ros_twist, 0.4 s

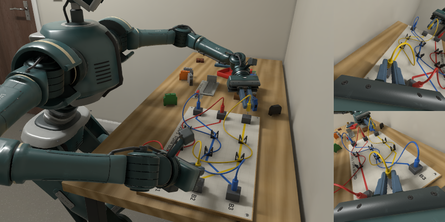R 456 -276 76, 40 77 -51, 89 -46 -1, 13. L 588 128 78, 24 -83 -50, -96 -28 1, 13. Base. Camera 506 -807 498, -20 87 -45, 97 23 1

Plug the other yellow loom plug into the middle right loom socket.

right_twist: {linear: {x: 0.003, y: -0.004, z: -0.010}, angular: {x: 0.00, y: 0.00, z: 0.00}}
right_gripper: {position: 0.000}
left_twist: {linear: {x: -0.003, y: -0.004, z: -0.009}, angular: {x: -0.02, y: -0.02, z: 0.00}}
left_gripper: {position: 0.000}
cmd_vel: {linear: {x: 0.000, y: 0.000}, angular: {z: 0.000}}
